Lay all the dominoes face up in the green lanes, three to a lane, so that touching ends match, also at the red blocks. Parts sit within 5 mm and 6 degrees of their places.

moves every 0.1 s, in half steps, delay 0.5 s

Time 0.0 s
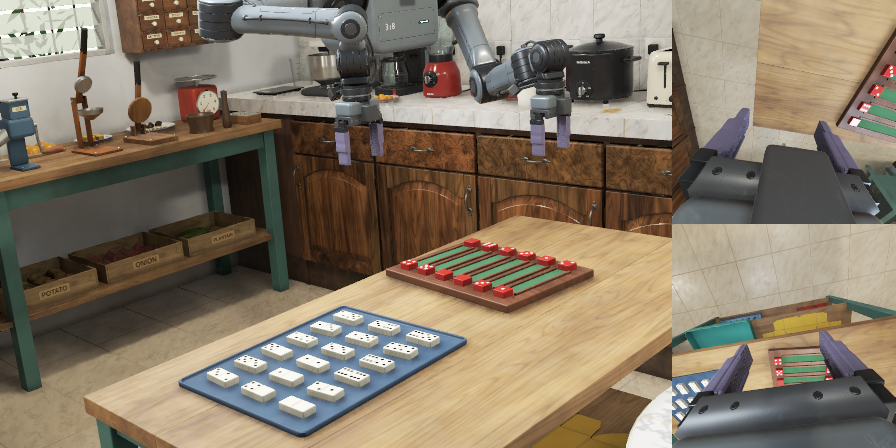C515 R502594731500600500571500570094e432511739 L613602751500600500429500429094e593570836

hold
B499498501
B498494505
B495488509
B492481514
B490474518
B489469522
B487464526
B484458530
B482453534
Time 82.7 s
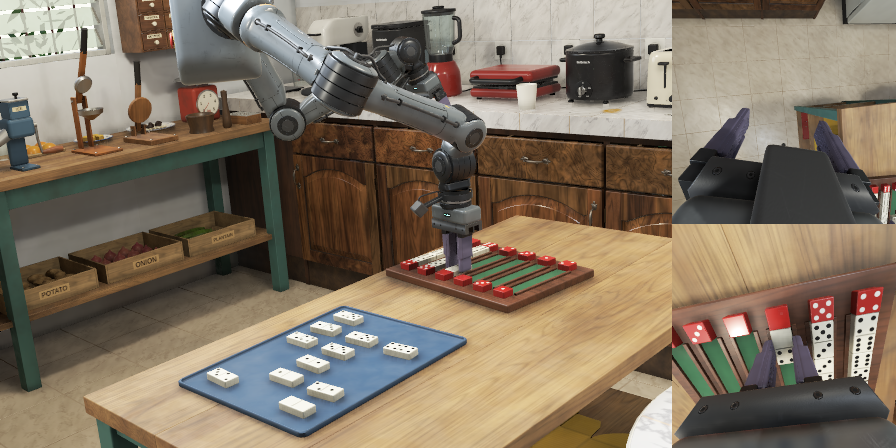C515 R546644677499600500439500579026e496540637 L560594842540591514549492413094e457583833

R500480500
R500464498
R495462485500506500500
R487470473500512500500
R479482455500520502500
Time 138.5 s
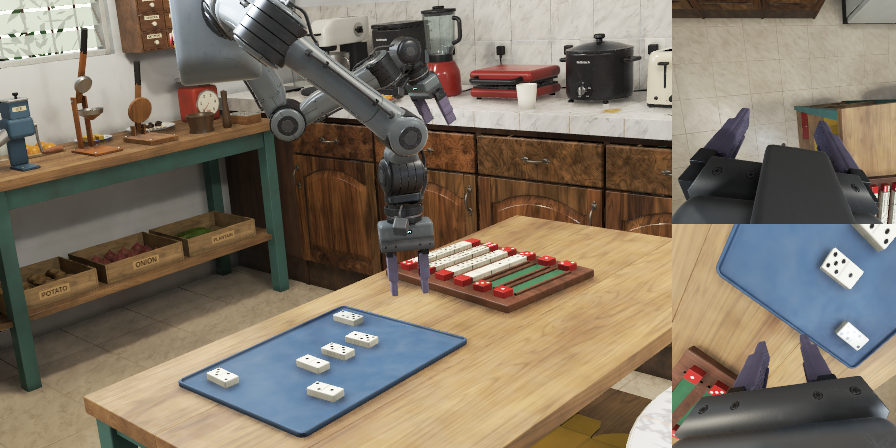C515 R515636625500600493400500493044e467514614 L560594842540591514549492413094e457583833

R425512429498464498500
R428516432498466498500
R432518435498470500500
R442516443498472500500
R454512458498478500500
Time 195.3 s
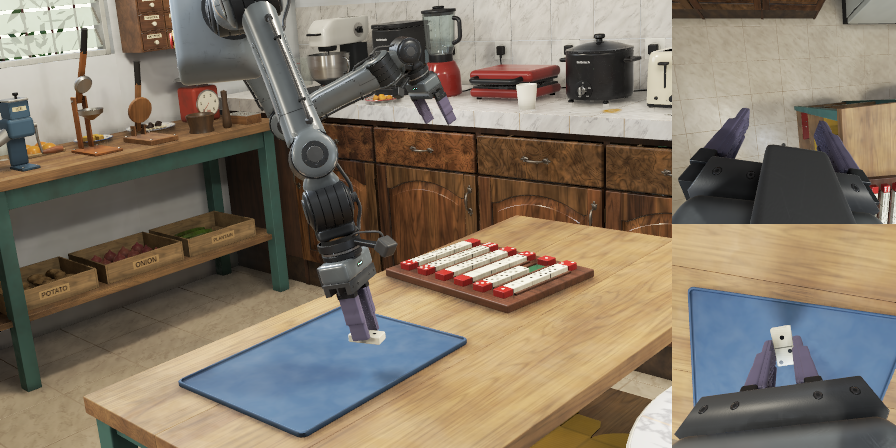C515 R497634580520598493459501409026e460498612 L560594842540591514549492413094e457583833

R570500578502474500500
R572500576502474500500
R572502576502476500500
R572500576502476500500
R570500578502474500500
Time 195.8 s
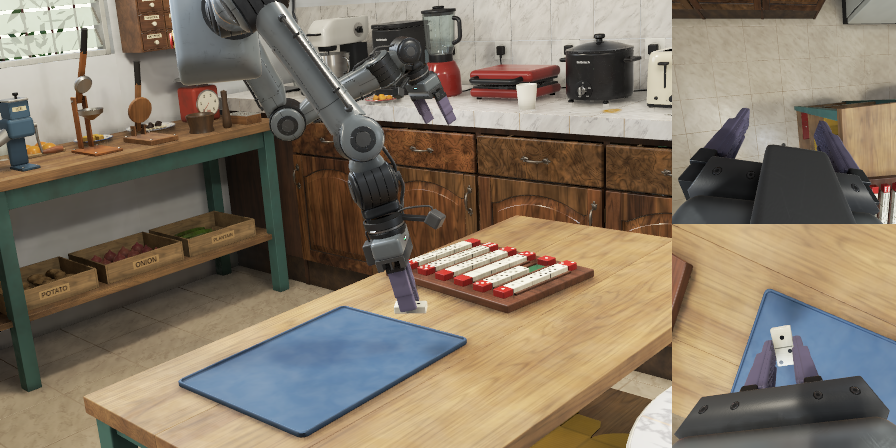C515 R517632601522598500482504402026e462500612 L560594842540591514549492413094e457583833

R570500578502474500500e541558521
R570500578502476500500e543560527
R574498577502476498500e550560533
R568504575502474500500
R572502576502474500500
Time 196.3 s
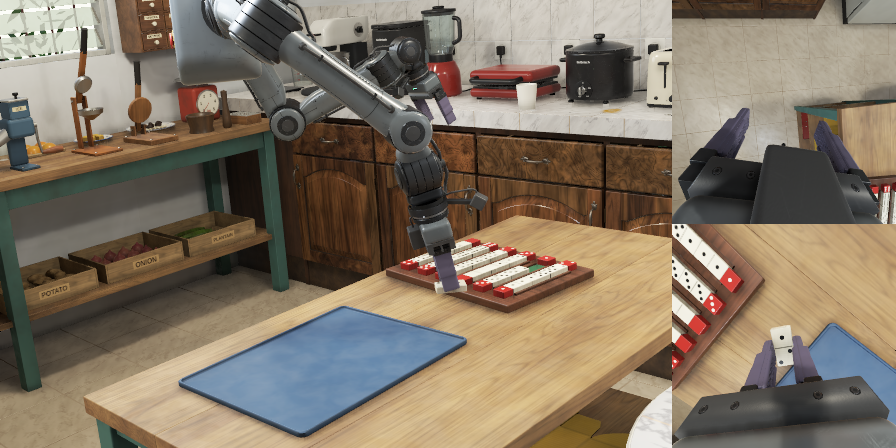C515 R539632625520598508509506401026e468518615 L560594842540591514549492413094e457583833

R572506578502474500500
R570512578502476500500
R568516575502476502500
R563518568500478500500
R557516561500480500500
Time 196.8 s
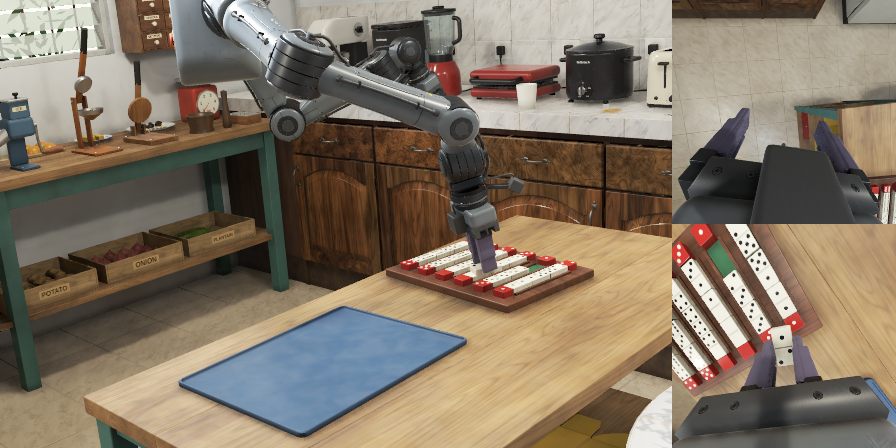C515 R558632647517597515534508406026e483534625 L560594842540591514549492413094e457583833

R542514545500484500500
R532510533500490500500
R517506518500494500500
R509502508
R502502500
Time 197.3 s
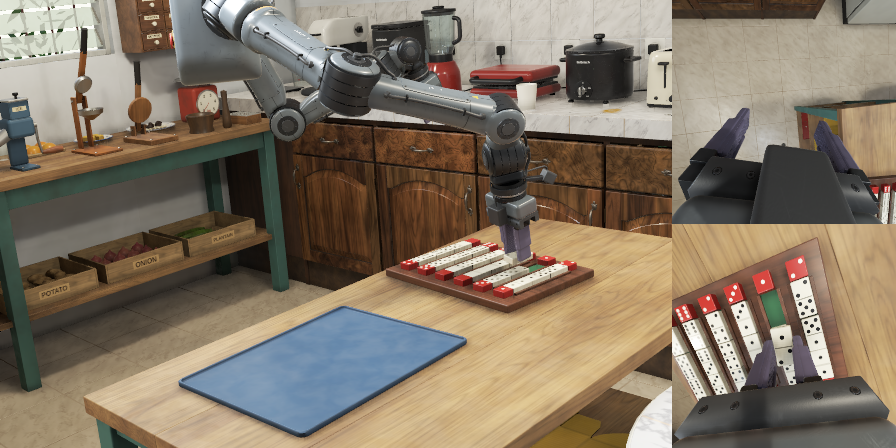C515 R576635666513597520553510416026e499541640 L560594842540591514549492413094e457583833

hold
hold
R500502500
hold
hold
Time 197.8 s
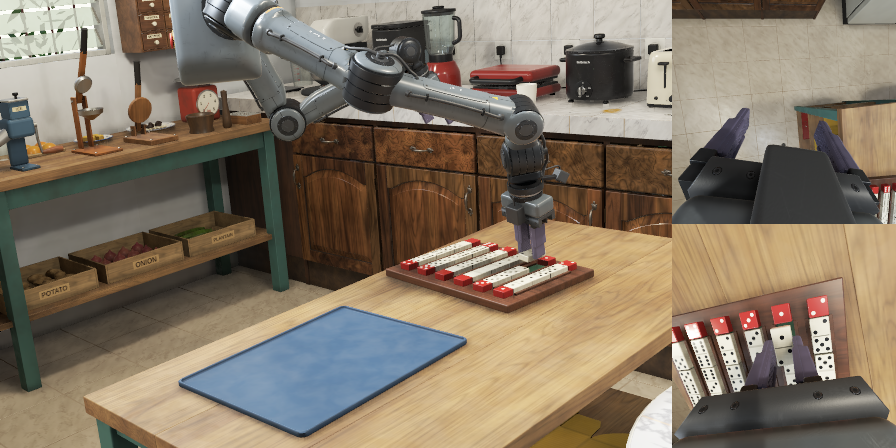C515 R583638674510597521560510421026e508542652 L560594842540591514549492413094e457583833

hold
R502512500502498500500
R502524500
R502524500500498500500
R500516498
R503508496
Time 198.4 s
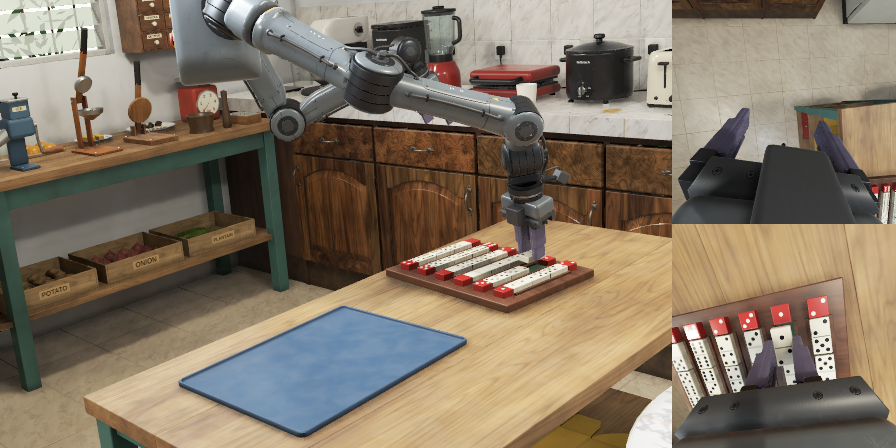C515 R583638674510597521560510421026e508543652 L560594842540591514549492413094e457583833

R503504495498500500500
R503504496491500494500
R500506500484500487500
R498504500488500489500
hold
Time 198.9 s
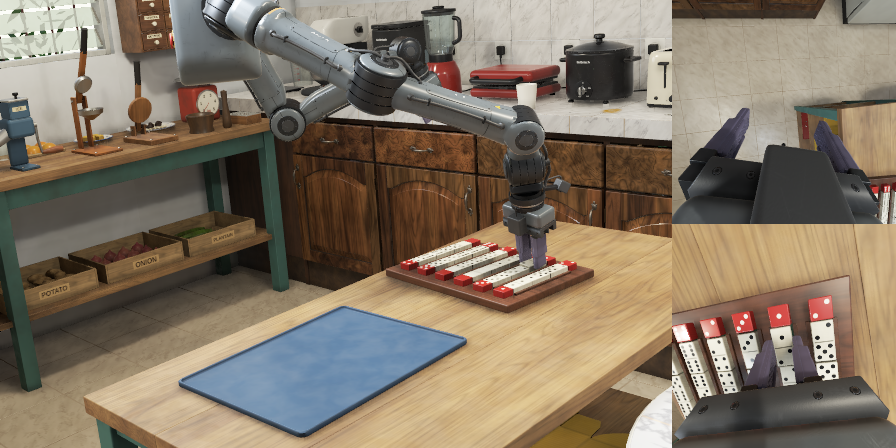C515 R583643674510597522561511422026e510544656 L560594842540591514549492413094e457583833

hold
R500502500500500500510
R500502500500500500508
hold
hold
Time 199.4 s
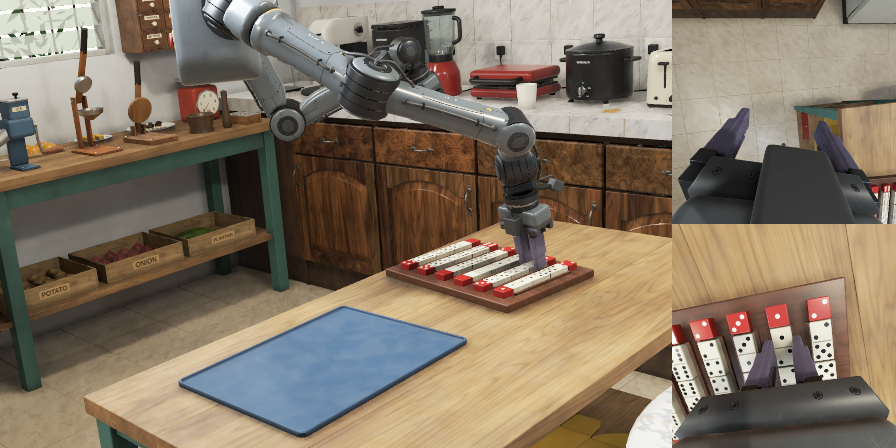C515 R584644673516598514562501421026e506545652 L560594842540591514549492413094e457583833

R500498500500500500508
R500482500
R498460500
R491442502
R482434508500500500516
R470434516
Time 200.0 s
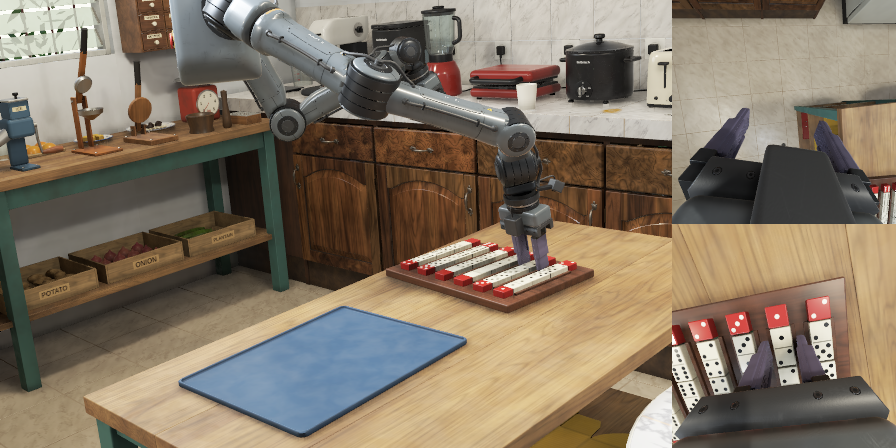C515 R584644673516598514562501421034e507545652 L560594842540591514549492413094e457583833

R459436522
R452444525
R454454525
R461468522
R470480516
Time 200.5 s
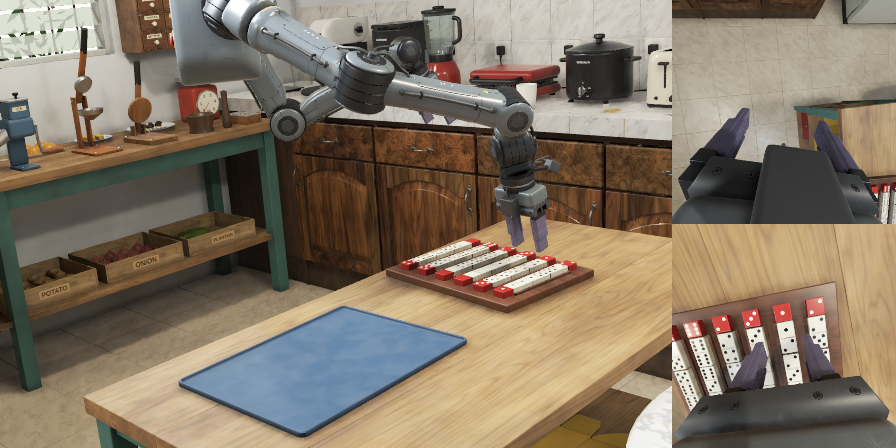C515 R582632674516598513561500421058e504541645 L560594842540591514549492413094e457583833

R484490509
hold
hold
hold
hold
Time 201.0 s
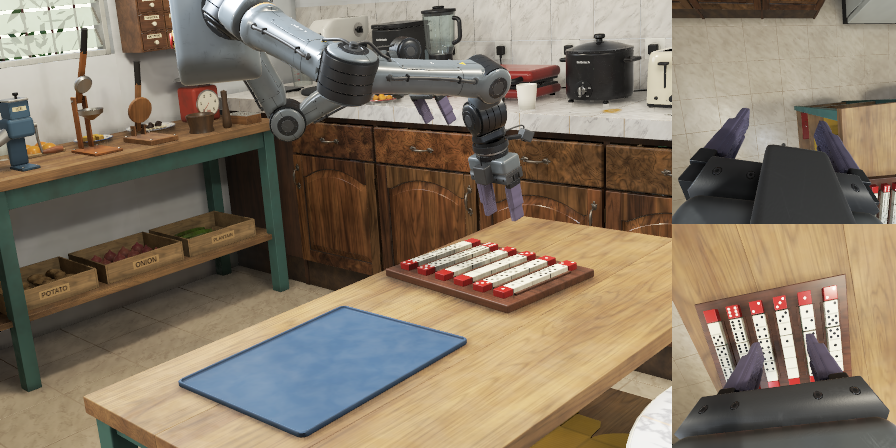C515 R570618681517598513562500421060e497536635 L560594842540591514549492413094e457583833

hold
hold
hold
hold
hold
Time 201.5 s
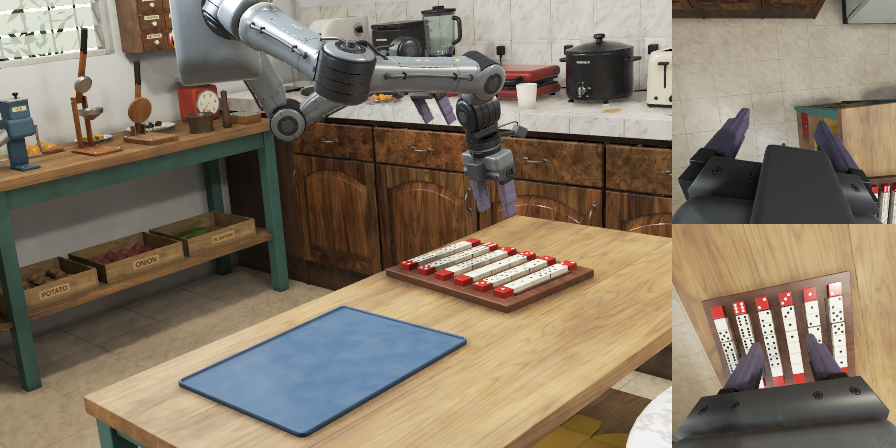C515 R568617682516598513562501421060e496536634 L560594842540591514549492413094e457583833

hold
hold
hold
hold
hold
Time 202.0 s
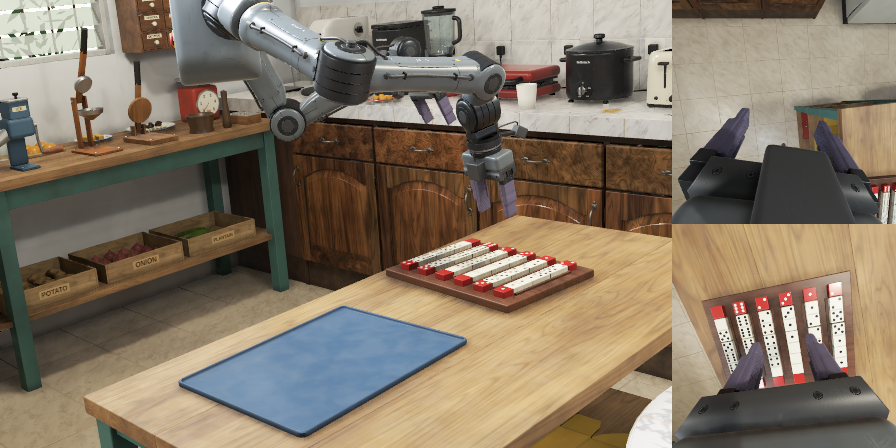C515 R568617682516598513562501421060e496536634 L560594842540591514549492413094e457583833

done
